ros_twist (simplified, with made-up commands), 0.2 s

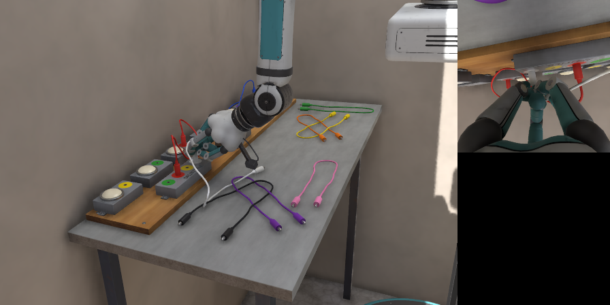R 585 216 70, 80 -1 -60, 55 43 72, 21, tips 0 20 116, -4 4 131, 8 12 147, 15 -15 90, -13 -5 148. Base. Camera 78 1074 473, 41 -83 -38, -91 -42 -5

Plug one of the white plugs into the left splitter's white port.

twist: {linear: {x: -0.004, y: 0.001, z: 0.006}, angular: {x: 0.01, y: 0.01, z: 0.02}}
gripper: {position: 0.024}
thumb: {thumb_x: 0.000, thumb_y: 0.000, thumb_z: 0.000}
index: {index_x: 0.000, index_y: 0.000, index_z: 0.000}
middle: {middle_x: 0.000, middle_y: 0.000, middle_z: 0.000}
ring: {ring_x: 0.000, ring_y: 0.000, ring_z: 0.000}
little: {little_x: 0.005, little_y: -0.001, little_z: -0.004}
cmd_vel: {linear: {x: 0.000, y: 0.000}, angular: {z: 0.00}}
